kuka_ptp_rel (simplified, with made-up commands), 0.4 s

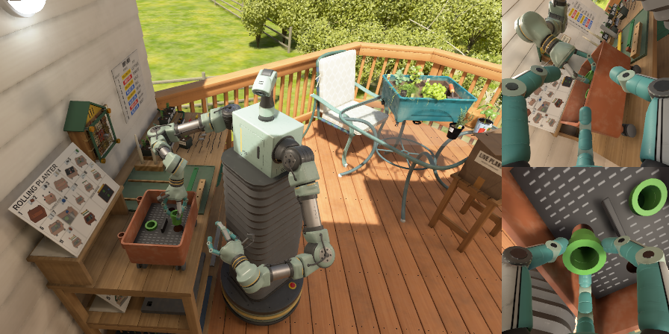R joints 75 34 -84 121 -148 106 -25, 454 -95 1016, 21 10 -97, -20 -97 -14, 46, tips 0 -31 147, 26 15 146, -28 16 146. L joints 17 44 -20 98 -72 92 130, 390 156 1076, -11 -99 0, -86 10 -50, 67, tips 0 42 146, 36 -21 147, -36 -21 146. Torso joints 488. Base. Camera 779 832 1999, -50 -61 -61, -78 62 1

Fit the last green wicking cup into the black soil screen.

R: PTP_REL {A1 -3.32, A2 0.15, A3 0.82, A4 -3.49, A5 1.34, A6 -4.04, A7 -1.80}
R: GRIP(31.5)
L: GRIP(67.5)
